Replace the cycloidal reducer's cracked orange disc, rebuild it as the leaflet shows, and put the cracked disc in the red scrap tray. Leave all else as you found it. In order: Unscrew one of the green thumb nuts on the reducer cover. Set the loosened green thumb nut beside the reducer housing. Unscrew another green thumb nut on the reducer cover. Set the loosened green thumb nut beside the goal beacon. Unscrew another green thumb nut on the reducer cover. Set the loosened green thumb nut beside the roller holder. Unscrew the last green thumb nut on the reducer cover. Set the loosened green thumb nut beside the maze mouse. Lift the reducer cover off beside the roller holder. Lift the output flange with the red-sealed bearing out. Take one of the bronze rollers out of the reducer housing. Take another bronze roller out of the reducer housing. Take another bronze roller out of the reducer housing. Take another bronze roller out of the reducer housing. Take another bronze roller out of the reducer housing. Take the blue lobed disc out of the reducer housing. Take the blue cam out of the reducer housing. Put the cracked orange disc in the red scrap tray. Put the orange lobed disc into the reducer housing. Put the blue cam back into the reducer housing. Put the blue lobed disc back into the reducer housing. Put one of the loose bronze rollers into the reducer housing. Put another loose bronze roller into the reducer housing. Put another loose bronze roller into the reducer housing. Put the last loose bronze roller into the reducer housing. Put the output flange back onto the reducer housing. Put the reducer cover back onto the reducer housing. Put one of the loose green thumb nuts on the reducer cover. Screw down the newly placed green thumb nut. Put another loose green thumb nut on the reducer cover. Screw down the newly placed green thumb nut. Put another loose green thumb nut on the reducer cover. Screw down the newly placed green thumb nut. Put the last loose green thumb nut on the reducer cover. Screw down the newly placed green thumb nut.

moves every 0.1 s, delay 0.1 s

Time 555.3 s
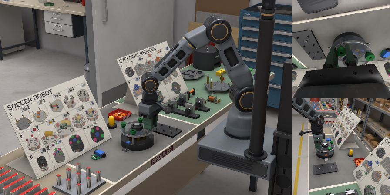C522 R501707676500600500444500417023e568605682

R500500500500525500500
R500500500500547500500
R500500500500557500500
R500500499501559500500
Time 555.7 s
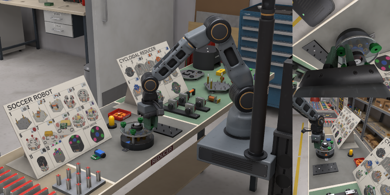C522 R502707676500600500412500452022e568605682

R500500499501560500500
R499500499500559500500
R499500499500559500500
R499500499500559500500
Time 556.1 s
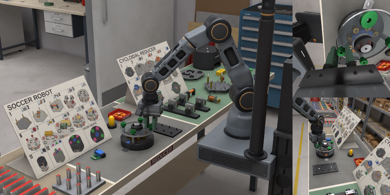C522 R502707676500600500407500538022e568605682

R499500499501560500500
R499500499501559500500
R499500500500559500500
R499500500500559500500
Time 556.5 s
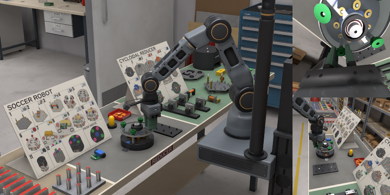C522 R502707676500600500472500596022e568605682

R499500500501559500500
R499500500501559500500
R499500500501559500500
R499500500501559500500
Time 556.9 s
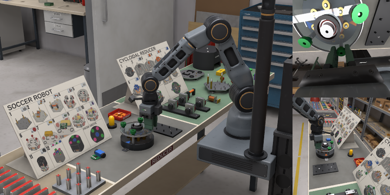C522 R502707676500600500557500582022e568605682

R499500501501559500500
R499500501501559500500
R499500501501558500500
R499500501501558500500
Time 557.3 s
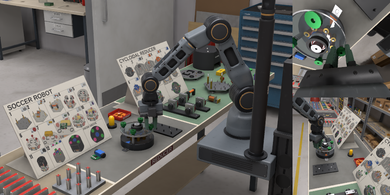C522 R502707676500600499600500506022e568605682

R499500501501559500500
R499500501501559500500
R500500501501558500500
R500500501501555500510
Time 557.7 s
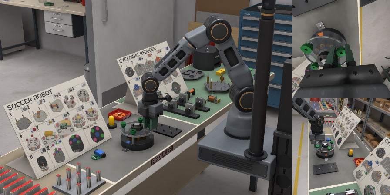C522 R501707676500600499567500426022e568605682

R500500501501534500508
R500500500
hold
R500500500500500500500
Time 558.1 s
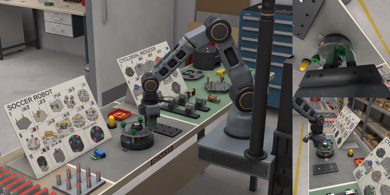C522 R501707676499600500532500405027e568605682

hold
R500500500500496500500
R500500500500475500500
R500500500500453500500
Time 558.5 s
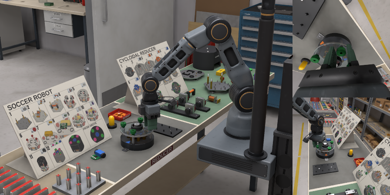C522 R501707676500600500539500408030e568605682

R500500500500443500500
R500500500500442500500
R500500500500442500500
R500499500500441500500
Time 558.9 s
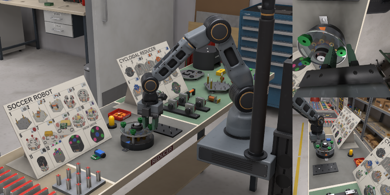C522 R501707676500600500595500468030e568605682

R500499500499440500500
R500500500499440500500
R500500501500441500500
R500500501500442500500
